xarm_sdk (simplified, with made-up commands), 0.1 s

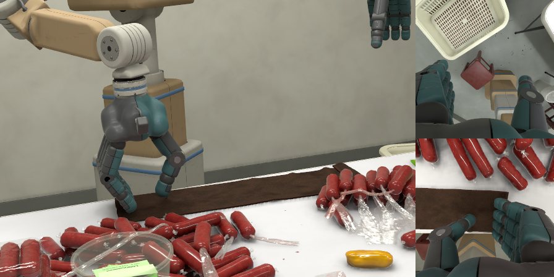R 380 -565 797, 3 2 -100, -73 -68 -4, 41, tips 0 -36 180, 43 31 183, 14 31 183, -14 31 183, -43 31 183. L 653 241 994, 0 0 -100, 0 -100 0, 156, tips 0 97 180, 43 -93 183, 14 -93 183, -14 -93 183, -43 -93 183. Camera 965 -1367 1157, -47 84 -27, 88 47 -5
right.set_servo_cartesian([380.4, -564.9, 797.3, -178.0, -0.1, -47.2])
right.set_gripper_position(223)
right.move_thumb(0.0, -35.8, 179.5)
right.move_index(42.7, 31.1, 182.9)
right.move_middle(14.2, 31.1, 182.9)
right.move_ring(-14.2, 31.1, 182.9)
right.move_little(-42.7, 31.1, 182.9)
left.set_servo_cartesian([652.8, 241.3, 994.4, -179.9, 0.1, 0.0])
left.set_gripper_position(850)
left.move_thumb(0.0, 96.6, 180.2)
left.move_index(42.7, -93.4, 183.4)
left.move_middle(14.2, -93.4, 183.4)
left.move_ring(-14.2, -93.4, 183.4)
left.move_little(-42.7, -93.4, 183.4)

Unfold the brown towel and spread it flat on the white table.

right.set_servo_cartesian([380.7, -564.6, 797.6, -177.9, -0.1, -47.0])
right.set_gripper_position(239)
right.move_thumb(0.0, -37.2, 180.2)
right.move_index(42.7, 33.1, 183.9)
right.move_middle(14.2, 33.1, 183.9)
right.move_ring(-14.2, 33.1, 183.9)
right.move_little(-42.7, 33.1, 183.9)
left.set_servo_cartesian([652.5, 241.1, 994.4, -179.8, 0.1, 0.0])
